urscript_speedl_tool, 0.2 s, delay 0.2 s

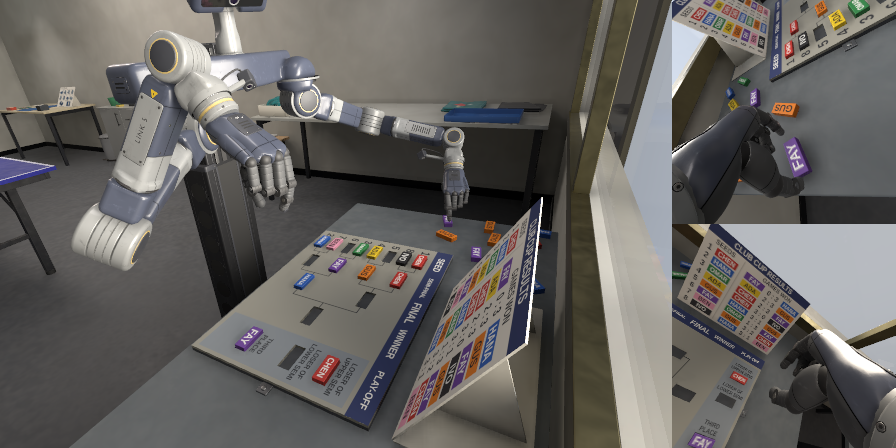R -116 211 522, 0 100 0, 87 0 -49, 17, tips 15 24 124, 15 69 125, 7 43 74, -10 40 66, -22 39 60. L 329 518 1087, -1 100 -1, 16 1 99, 46, tips 15 -5 124, 15 -88 125, 6 -43 74, -10 -40 66, -22 -39 59. Base. Camera 546, -3 44 90, 100 7 0

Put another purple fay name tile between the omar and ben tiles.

speedl(in_tool([0.000, 0.000, 0.000, 0.00, 0.00, 0.00]), a=5) # right
rq_move(209) # right
set_thumb([0.000, 0.000, 0.000]) # right
set_index([0.000, 0.000, 0.000]) # right
set_middle([0.000, 0.000, 0.000]) # right
set_ring([0.000, 0.000, 0.000]) # right
set_little([0.000, 0.000, 0.000]) # right
speedl(in_tool([-0.002, 0.000, 0.064, -0.02, -0.02, 0.00]), a=5) # left
rq_move(142) # left
set_thumb([0.000, -0.013, 0.001]) # left
set_index([0.000, 0.016, 0.000]) # left
set_middle([0.000, 0.000, 0.000]) # left
set_ring([0.000, 0.000, 0.000]) # left
set_little([0.000, 0.000, 0.000]) # left
set_base([0.000, 0.000, 0.00])
